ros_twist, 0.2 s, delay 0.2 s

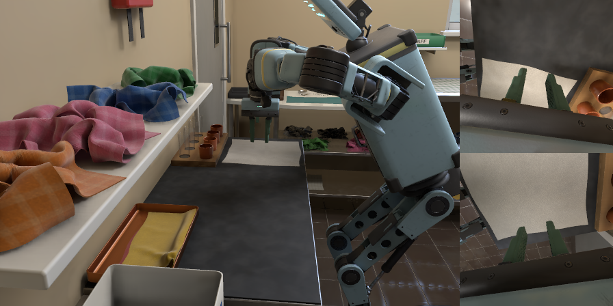R 422 15 101, -1 0 -100, 100 0 -1, 33. L 422 234 100, 1 1 -100, 100 1 1, 33. Base. Camera 349 1463 498, 13 -93 -34, -99 -13 -1

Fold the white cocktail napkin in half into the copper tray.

right_twist: {linear: {x: 0.000, y: 0.000, z: 0.000}, angular: {x: 0.00, y: 0.00, z: 0.00}}
right_gripper: {position: 0.033}
left_twist: {linear: {x: 0.000, y: 0.000, z: 0.000}, angular: {x: 0.00, y: 0.00, z: 0.00}}
left_gripper: {position: 0.033}
cmd_vel: {linear: {x: -0.013, y: -0.061}, angular: {z: -0.03}}
